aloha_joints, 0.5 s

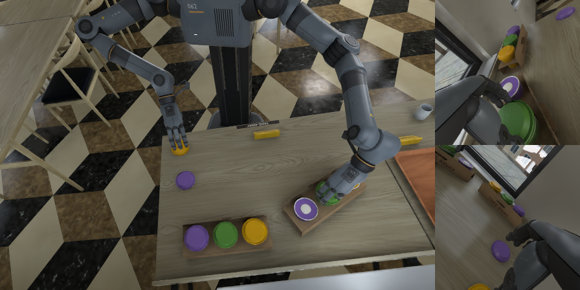R joints 60 68 -92 131 13 -50 79, 486 -68 133, 13 2 -99, 87 47 12, 96, tips 16 -13 122, 29 105 124, 6 107 125, -18 107 121. L joints 23 64 -15 70 93 -62 -48, 594 503 104, 2 -1 -100, -81 59 -2, 61, tips 17 -9 124, 27 -85 125, 6 -89 125, -14 -43 56. Torso joints 664. Base. Camera 956 296 881, -50 -23 -83, -25 96 -11
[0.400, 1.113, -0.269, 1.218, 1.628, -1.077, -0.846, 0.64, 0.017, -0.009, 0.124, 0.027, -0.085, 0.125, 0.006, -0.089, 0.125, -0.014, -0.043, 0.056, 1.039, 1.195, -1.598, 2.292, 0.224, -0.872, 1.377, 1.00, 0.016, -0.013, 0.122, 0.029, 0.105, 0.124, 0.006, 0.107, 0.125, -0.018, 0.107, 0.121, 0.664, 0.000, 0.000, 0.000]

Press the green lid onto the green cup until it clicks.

[0.408, 1.085, -0.279, 1.180, 1.619, -1.065, -0.876, 0.48, 0.018, -0.020, 0.123, 0.027, -0.080, 0.125, 0.006, -0.081, 0.124, -0.013, -0.043, 0.056, 1.040, 1.191, -1.598, 2.288, 0.227, -0.872, 1.376, 1.00, 0.017, -0.013, 0.122, 0.029, 0.106, 0.124, 0.006, 0.107, 0.125, -0.018, 0.107, 0.121, 0.664, 0.000, 0.000, 0.000]
